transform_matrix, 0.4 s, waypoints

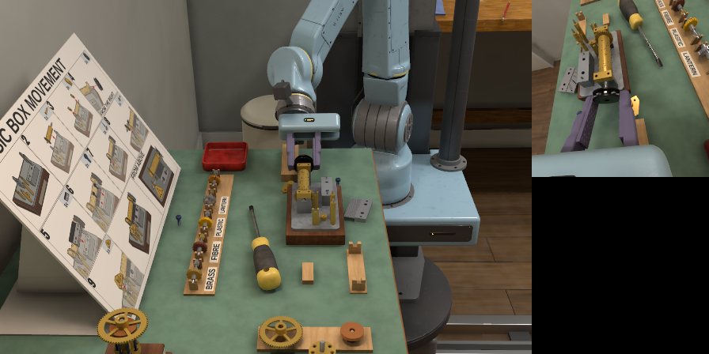R 435 -190 51, 87 0 -50, 0 -100 0, 30. Base. Camera 1441 -172 641, -85 -6 -52, -5 100 -4
matrix: 0.501 0.000 0.865 0.435 0.000 -1.000 0.000 -0.190 0.865 0.000 -0.501 0.051; gripper: 0.030
base: 0.000 0.000 0.000

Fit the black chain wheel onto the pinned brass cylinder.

matrix: 0.501 0.000 0.865 0.442 0.000 -1.000 0.000 -0.190 0.865 0.001 -0.501 0.051; gripper: 0.000
